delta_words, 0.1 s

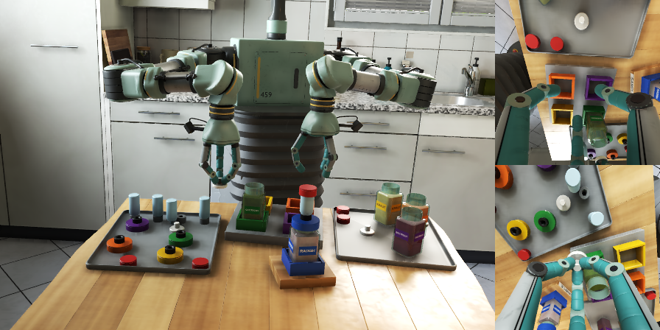R -54 371 1148, -1 100 0, 82 1 57, 7, tips 0 -12 145, 10 6 145, -10 6 145. L 192 354 1203, 0 100 -1, 43 -1 -90, 61, tips 0 39 146, 33 -19 146, -33 -19 146. Base. Camera 525, 1 28 96, 100 -4 0

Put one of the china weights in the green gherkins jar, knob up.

R right 67 up 23 away 8 tipaway 0 open 5t500520488i475485481m525485481 L right 76 down 6 away 22 ccw 12 open 1t500500500i500500500m500500500 B500500500
